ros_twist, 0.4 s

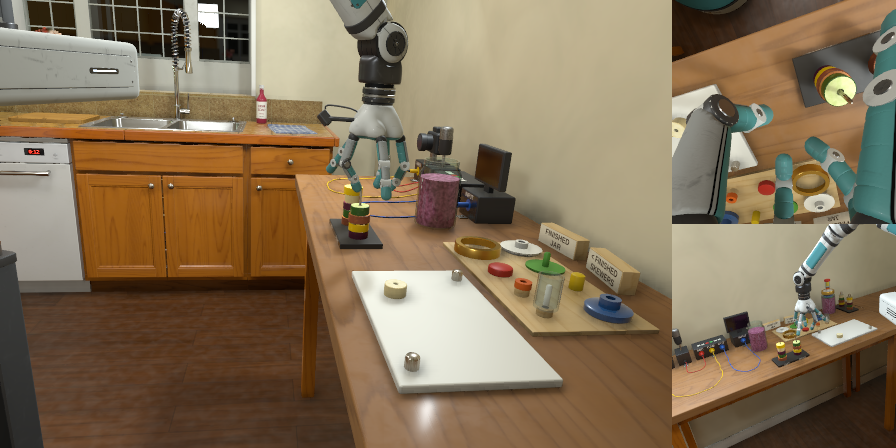R 492 445 144, 0 0 -100, 77 64 0, 44, tips 0 -30 146, 108 -35 134, 18 24 146, -18 24 147, -105 -34 136. Camera 624 -451 341, -21 93 -30, 97 23 5

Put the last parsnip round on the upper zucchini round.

twist: {linear: {x: 0.081, y: -0.200, z: -0.044}, angular: {x: 0.00, y: 0.00, z: 0.00}}
gripper: {position: 0.046}
thumb: {thumb_x: 0.000, thumb_y: 0.000, thumb_z: 0.000}
index: {index_x: 0.003, index_y: 0.000, index_z: -0.001}
middle: {middle_x: 0.001, middle_y: 0.004, middle_z: 0.000}
ring: {ring_x: 0.000, ring_y: 0.000, ring_z: 0.000}
little: {little_x: -0.006, little_y: -0.003, little_z: -0.006}
